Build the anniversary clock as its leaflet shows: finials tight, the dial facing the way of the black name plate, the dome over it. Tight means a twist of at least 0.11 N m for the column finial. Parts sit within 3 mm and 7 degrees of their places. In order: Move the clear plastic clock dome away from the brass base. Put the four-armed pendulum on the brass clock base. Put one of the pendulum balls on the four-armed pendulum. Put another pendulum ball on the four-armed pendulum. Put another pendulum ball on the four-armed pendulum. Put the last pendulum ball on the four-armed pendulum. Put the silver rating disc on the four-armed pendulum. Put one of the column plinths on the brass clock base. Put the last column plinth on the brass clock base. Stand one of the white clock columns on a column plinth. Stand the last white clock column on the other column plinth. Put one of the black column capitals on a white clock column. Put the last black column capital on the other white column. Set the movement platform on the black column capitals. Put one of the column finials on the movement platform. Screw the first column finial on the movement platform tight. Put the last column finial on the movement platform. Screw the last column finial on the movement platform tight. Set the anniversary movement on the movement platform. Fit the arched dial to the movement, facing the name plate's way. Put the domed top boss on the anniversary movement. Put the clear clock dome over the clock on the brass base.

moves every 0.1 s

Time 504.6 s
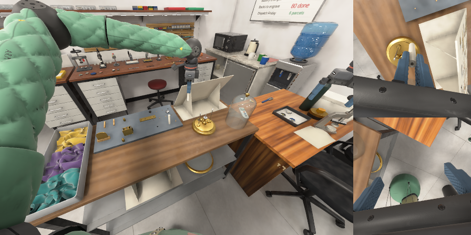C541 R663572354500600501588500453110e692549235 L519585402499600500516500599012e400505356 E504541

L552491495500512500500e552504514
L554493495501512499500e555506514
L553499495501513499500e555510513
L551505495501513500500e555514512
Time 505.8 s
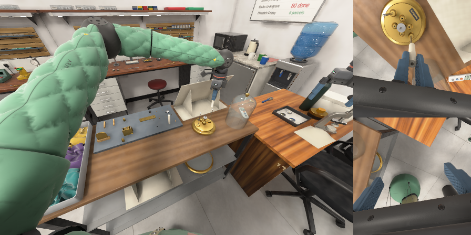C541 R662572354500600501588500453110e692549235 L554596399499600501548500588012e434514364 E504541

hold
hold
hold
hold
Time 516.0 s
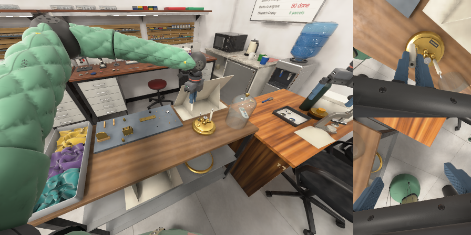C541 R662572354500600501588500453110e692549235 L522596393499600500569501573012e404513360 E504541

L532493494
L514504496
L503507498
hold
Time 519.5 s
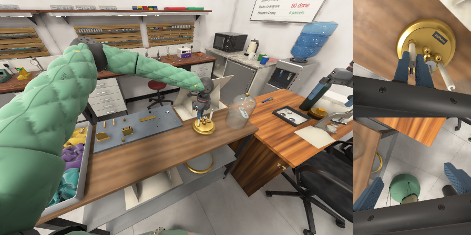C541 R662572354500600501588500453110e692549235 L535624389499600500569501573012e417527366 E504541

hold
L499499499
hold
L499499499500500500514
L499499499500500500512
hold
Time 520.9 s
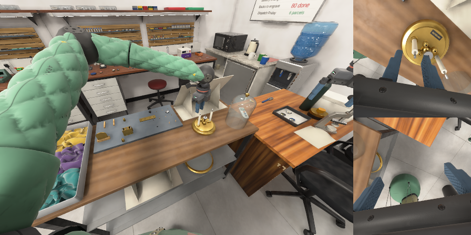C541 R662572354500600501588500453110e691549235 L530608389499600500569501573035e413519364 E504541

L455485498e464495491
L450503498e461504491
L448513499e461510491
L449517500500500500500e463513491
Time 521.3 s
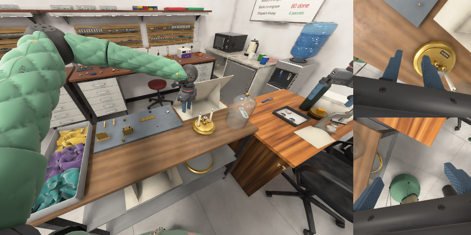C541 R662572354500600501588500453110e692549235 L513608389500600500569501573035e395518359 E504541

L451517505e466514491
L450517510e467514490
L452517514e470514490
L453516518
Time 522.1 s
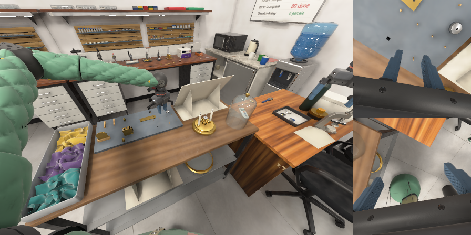C541 R663572354500600501588500453110e692549235 L473624406500600500569501573035e368529349 E504541

L461512532e493511498
L462512533e494514499
L462513534e496515500
L462513535e499515502
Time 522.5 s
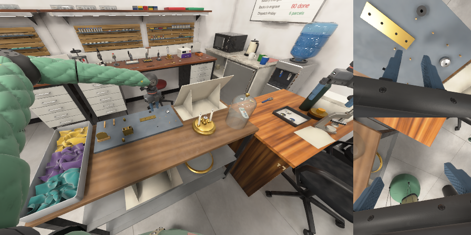C541 R663572354500600501588500453110e692549234 L458629421500600499569501573035e363533347 E504541

L463515534e501515503
L467517529501500500500
L479517518
L490515507
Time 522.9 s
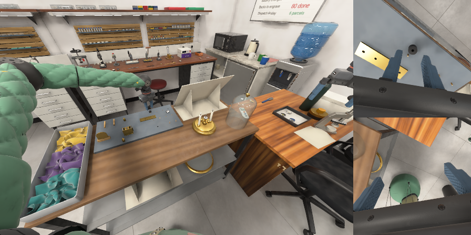C542 R663572354500600501588500453110e693549234 L447637431500600500569500573035e362538346 E504541

L498508501
hold
hold
hold
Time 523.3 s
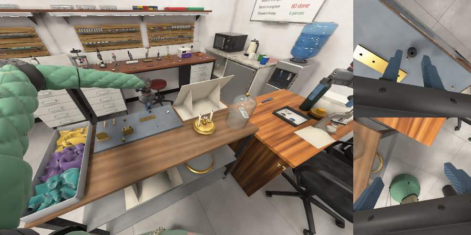C541 R663572354500600501588500453110e692549234 L447639432500600500569500573035e362539347 E504541

L499506499
L499513499
L500515498
L499510499
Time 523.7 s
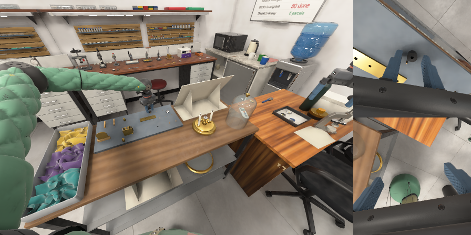C542 R663572354500600501588500453110e692549234 L447644431500600500569500573035e363542347 E504541

L499505499
hold
hold
L499498499500500499475
hold
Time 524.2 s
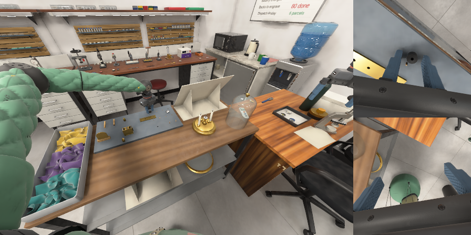C541 R663572354500600501588500453110e692549234 L447644431500600500569500573035e363543348 E504541

hold
L499499499
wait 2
L499498499500500500492
L499494499
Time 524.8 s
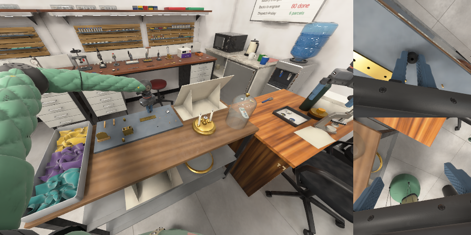C541 R663572354500600501588500453110e692549234 L447644431500600500569500573018e362543347 E504541

L499487499
L499477499e505489502
L499469499e504486501
L499468499
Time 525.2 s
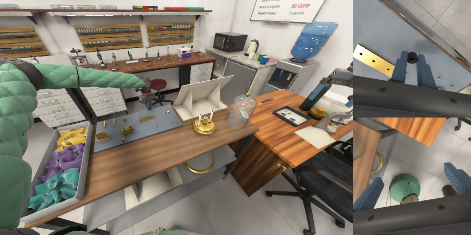C542 R663572354500600501588500453110e692549234 L447636431500600500569500573018e362538346 E504541

L499474499
L499485499
L499494499
hold
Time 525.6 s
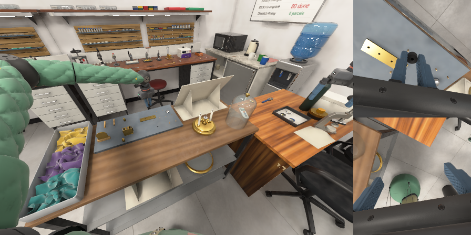C541 R663572354500600501588500453110e692549235 L447630431500600500569500573018e361535345 E504541

hold
L500486498
L501472497
L506458494
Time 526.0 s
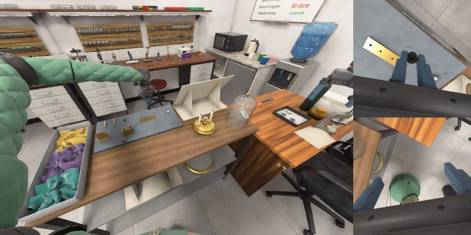C542 R663572354500600501588500453110e693549234 L447626431500600500569500573018e360533344 E504541

L512452490e507480501
L520453484e510478502
L529458478
L537469473
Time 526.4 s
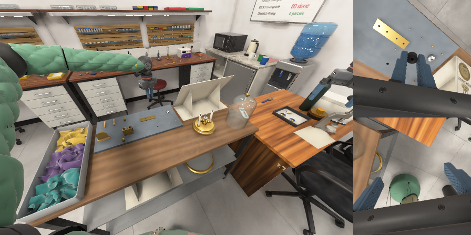C541 R663572354500600501588500453110e693549234 L456606425500600500569500573018e361524343 E504541

L541480471
L543491468e522491512
L544496467e524492513
L545498469e529495516
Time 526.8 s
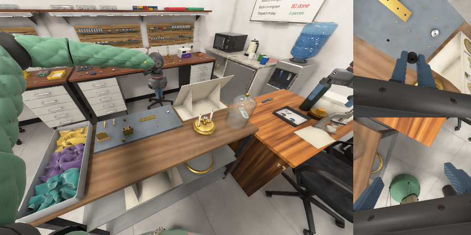C541 R663572354500600501588500453110e692549234 L474601412500600500569500573018e368518346 E504541

L546500471e532498518
L548500474e536498519
L550501476e540499520
L552501479e545501521
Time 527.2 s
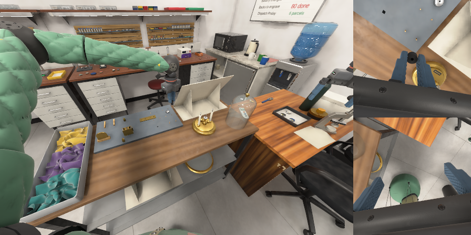C541 R663572354500600501588500453110e692549235 L494602401500600500569500573018e380516352 E504541

L553501483e549501521
L553501489
L554500494
L554500498
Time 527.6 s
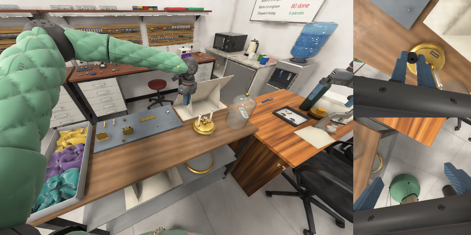C541 R662572354500600501588500453110e692549235 L517603396500600500569500573018e399516359 E504541

L553501502e558507516
L554501504e560507514
L555501505e561509512
L553503506
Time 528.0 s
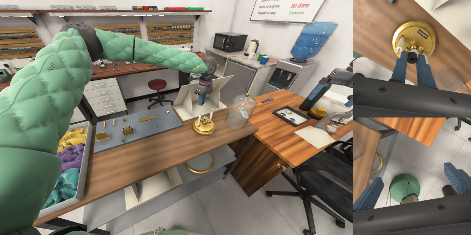C541 R662572354500600501588500453110e692549235 L537603397500600499569501573018e421517364 E504541

L549506506
L532511503
L514513501
L502508500
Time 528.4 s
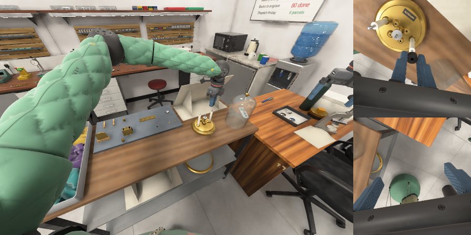C542 R662572354500600501588500453110e691549235 L554608399500600500569500573018e434521366 E504541

hold
hold
hold
hold
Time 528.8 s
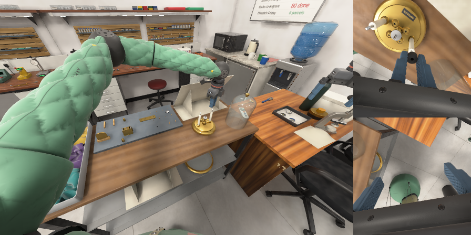C541 R662572354500600501588500453110e692549235 L555609400500600500569500573018e435522366 E504541

hold
hold
hold
hold
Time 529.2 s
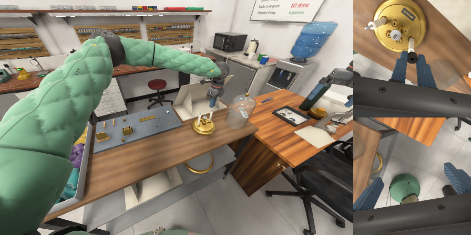C542 R662572354500600501588500453110e691549235 L554609400500600500569500573018e435522366 E504541

L500500497
L503502495
L503503495
L501503497
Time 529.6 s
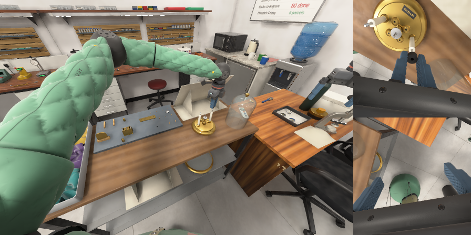C541 R662572354500600501588500453110e691549235 L556610399500600500569500573018e436522366 E504541

L499503498
L499503499
L499503499
L499505499
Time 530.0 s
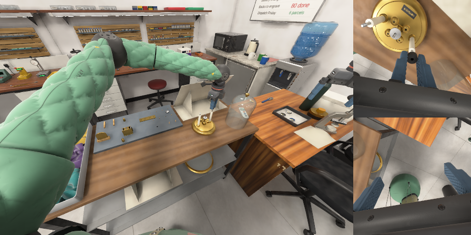C541 R662572354500600501588500453110e691549235 L556612398500600500569500573018e436523367 E504541

L499511498
L499517498
L499516499
L499509499
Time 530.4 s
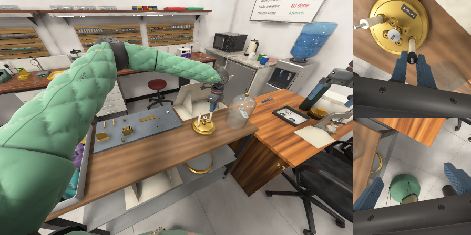C541 R662572354500600501588500453110e691549235 L556617398500600500569500573018e437527367 E504541

hold
L498499499
hold
hold
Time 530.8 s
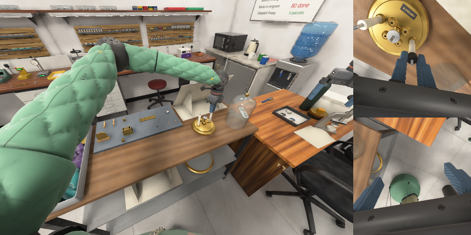C541 R662572354500600501588500453110e691549235 L556618398500600500569500573018e437527367 E504541

L499499499500500500514
L499499499500500500511
hold
hold
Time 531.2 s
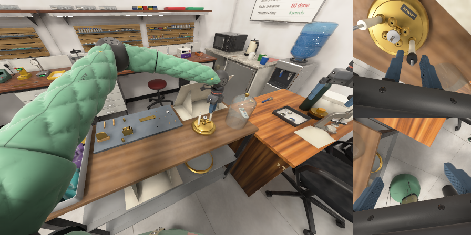C542 R662572354500600501588500453110e691549235 L556619398500600500569500573029e437527367 E504541

L499496499
L499488499e508496499
L497477499e506490498
L492464498e498486497
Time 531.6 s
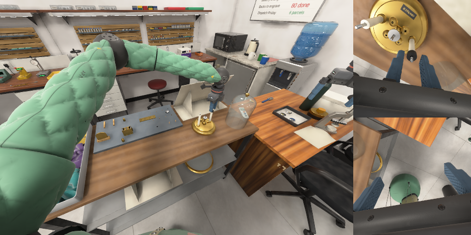C542 R662572354500600501588500453110e691549234 L556614398500600500569500573029e437524366 E504541

L482457496500500500506
L466464494
L451478492
L444494491
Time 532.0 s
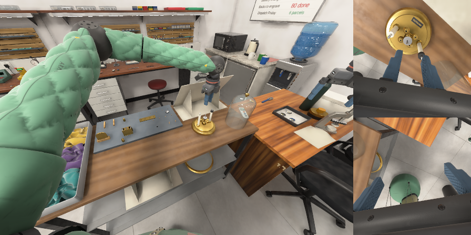C541 R662572354500600501588500453110e691549235 L543601397500600500569500573035e422516364 E504541

L443501492e456500493
L444505491
L444506490
L445507490
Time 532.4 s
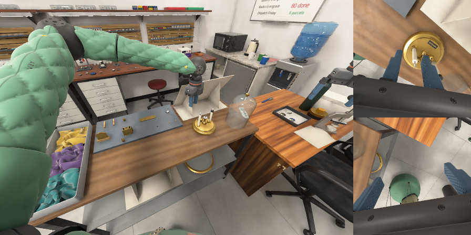C541 R662572354500600501588500453110e692549235 L521602393501600500569499572035e401515360 E504541

L442507491e455506487
L443507491e457505485
L443507491e456506483
L442508491e455508481
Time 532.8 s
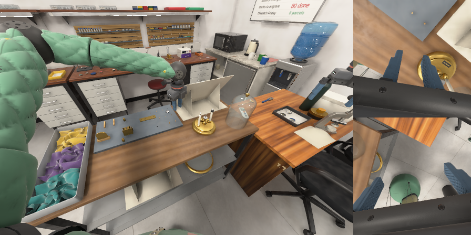C541 R662572354500600501588500453110e692549235 L497606390500600500569500573035e380516352 E504541

L444506491e458509480
L444507490e458510478
L443507490e459511476
L443507491e460511474
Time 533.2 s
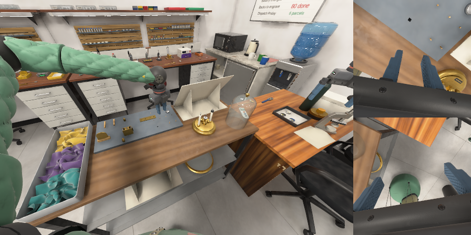C541 R663572354500600501588500453110e692549235 L477609387500600500569500573035e360520341 E504541

L444507491e462512473
L443507491e461513470
L443507491e463511468
L442508491
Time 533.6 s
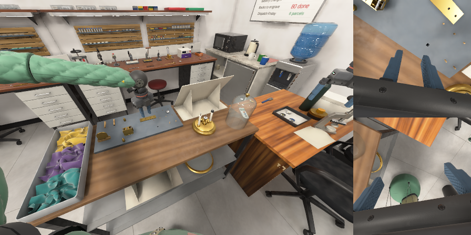C541 R663572354500600501588500453110e693549235 L450613384501600500569500573035e342524327 E504541

L444507491
L444507491
L444507491e471513464
L443507491e472513462
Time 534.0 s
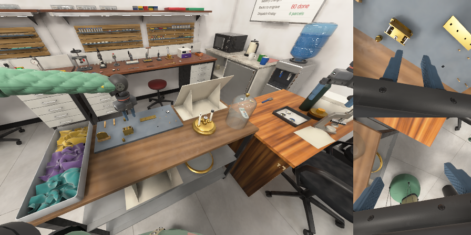C541 R663572355500600501588500453110e693549235 L427617381501600500569500573035e326531310 E504541

L444507491e474515462
L444509491e476517462
L444511491e479517463
L446515491e482517465
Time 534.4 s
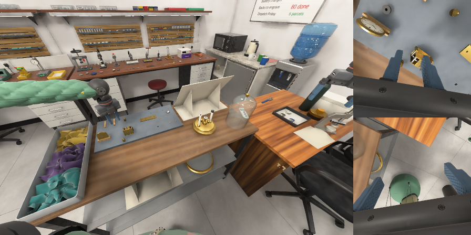C541 R663572355500600501588500453110e693549235 L404621378501600500569500573035e315538291 E504541

L449520492e486517470
L455529493e489516476
L466535494
L481532496
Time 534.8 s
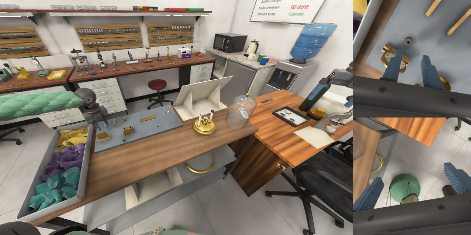C541 R663572355500600501588500453110e693549236 L386633375501600500569500573035e309545279 E504541

L493522499e501510505
L499511499
hold
L500498499
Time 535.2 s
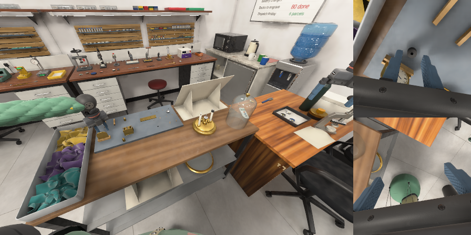C541 R663572355500600501588500453110e693549235 L384639375500600500569500573035e309548279 E504541

hold
hold
hold
L500499500
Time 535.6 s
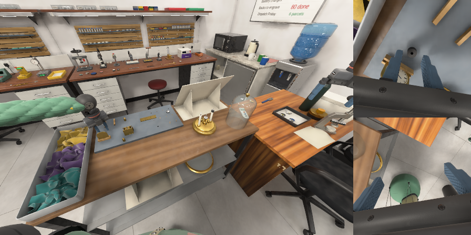C541 R663572355500600501588500453110e693549236 L384639375500600500569500573035e309548279 E504541

L501499500
hold
hold
hold
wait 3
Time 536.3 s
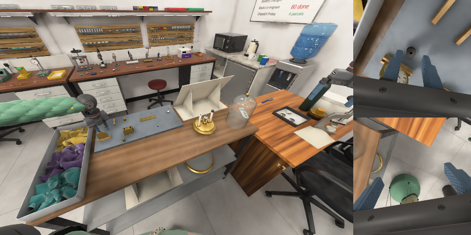C541 R663572355500600501588500453110e693549236 L384639375500600500569500573035e309548280 E504541

L499506498
L499513498
L499514498
L499511499
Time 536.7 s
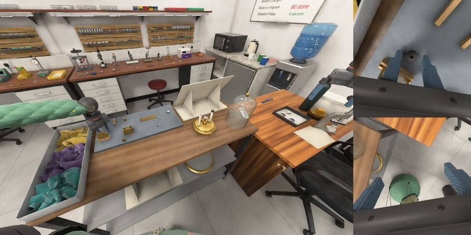C541 R663572355500600501588500453110e693549236 L384644375500600500569500573035e309549280 E504541

L499505499
hold
hold
L500499499500500500475
hold
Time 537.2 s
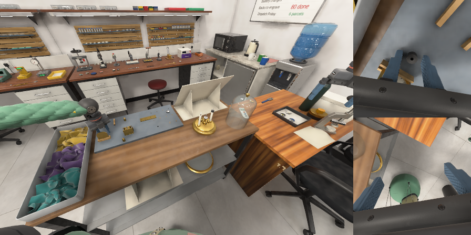C541 R663572355500600501588500453110e693549236 L384645375500600500569500573035e310549281 E504541

hold
L499499499
hold
hold
L499496499
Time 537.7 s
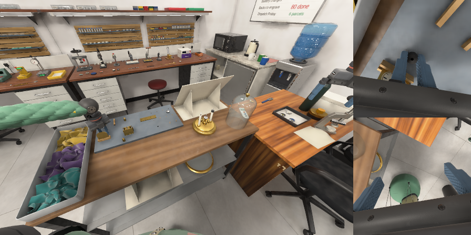C541 R663572355500600501588500453110e693549236 L384645375500600500569500573018e310549281 E504541

L499491499
L500482499
L500472499
L500468499
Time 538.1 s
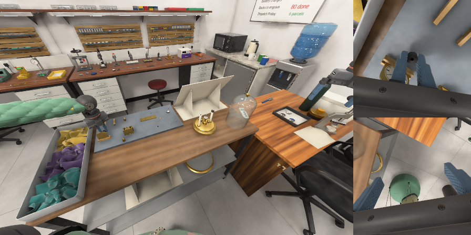C541 R663572355500600501588500453110e693549235 L384638375500600500569500573018e309548279 E504541

L500471499
L500479499
hold
L499497499
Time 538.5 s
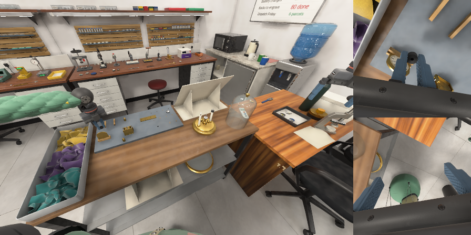C541 R663572355500600501588500453110e693549236 L384630375500600500569500573018e308548277 E504541

hold
hold
hold
hold
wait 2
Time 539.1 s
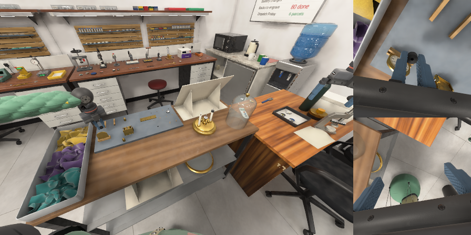C541 R663572355500600501588500453110e693549236 L384630375500600500569500573018e308548277 E504541

L508493500501499500500
L519488501501498500500e506490517
L534486503500496500500e511485530
L546487504500495500500e516484540
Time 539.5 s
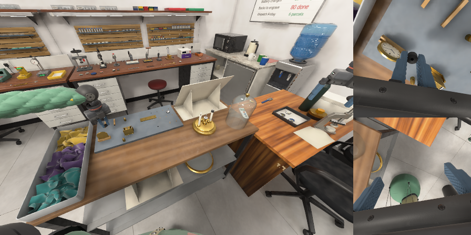C541 R664572355500600501588500453110e693549236 L394626376500600500566500575018e310545282 E504541

L553489505500495500500e520485546
L554490505500495500500e523486548
L553490504500495499500e526485547
L551491504500495499500
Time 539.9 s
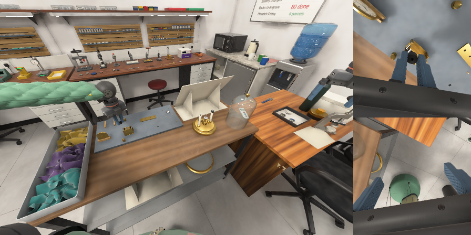C541 R663572355500600501588500453110e693549235 L414623378500600500561500579018e319539299 E504541

L551491504500495500500
L553490505500495500500
L553491505500495499500e535487546
L551492505500495499500e537487544
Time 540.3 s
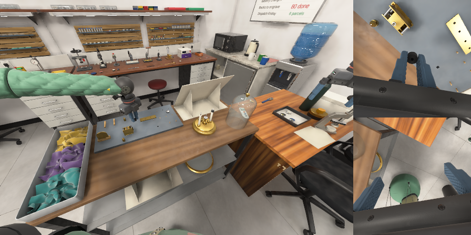C541 R663572355500600501588500453110e693549235 L439618380500600500554500584018e331533317 E504541

L551491505500495499500e538488542
L553491505500495500500e540489542
L553490505500495500500e543491541
L552490505501495499500e544492538
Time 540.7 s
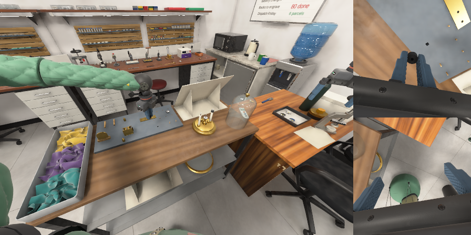C541 R663572354500600501588500453110e693549235 L458616382499600499548501588018e347528333 E504541

L552491505501495499500e543493535
L552491504500495499500e546494534
L553491504500494500500e548494533
L551490505501494500500e549495530
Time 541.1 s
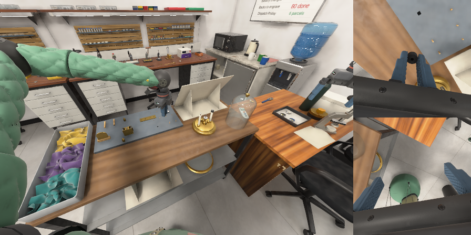C541 R663572354500600501588500453110e692549235 L484612384499600500540500592018e365524346 E504541

L551490505500495499500e550496528
L552491505500495499500
L552491505501495499500
L551491504501495500500
